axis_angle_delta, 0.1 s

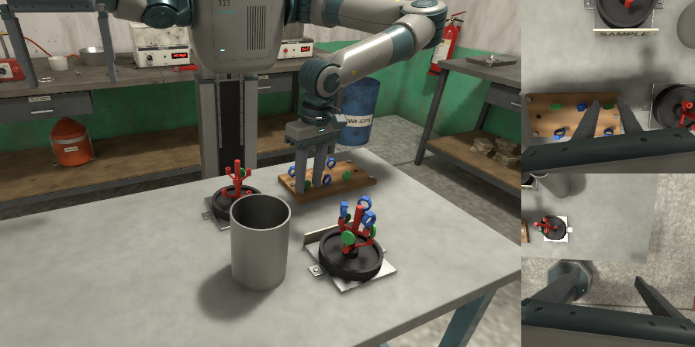R 471 -441 298, 0 0 -100, 0 -100 0, 128. L 585 29 39, 0 0 -100, 23 -97 0, 41. Base. Camera 1206 -316 480, -81 29 -51, 32 95 2

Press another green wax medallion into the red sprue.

right position: 0.0 0.0 0.0; rotation: -0.75 -0.67 0.04 0.1
left position: 0.0 0.0 0.0; gripper: 0.1
base: 0.0 0.0 0.0
